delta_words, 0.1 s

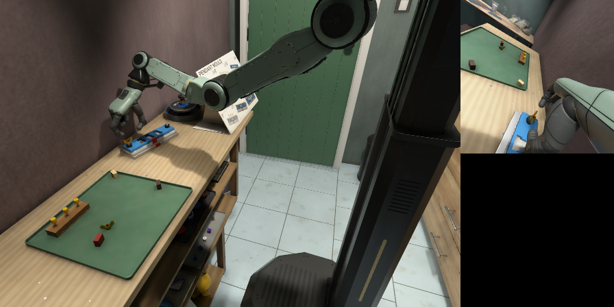R -386 489 930, 0 100 0, -66 0 -75, 35, tips 20 20 135, 21 93 136, 8 54 83, -13 49 75. Base. Camera 585, -1 54 84, 100 2 0

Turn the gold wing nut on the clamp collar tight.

R right 24 up 2 away 7 tipaway 0 open 10t500492513i499508514m500499506r500500503 B500500500
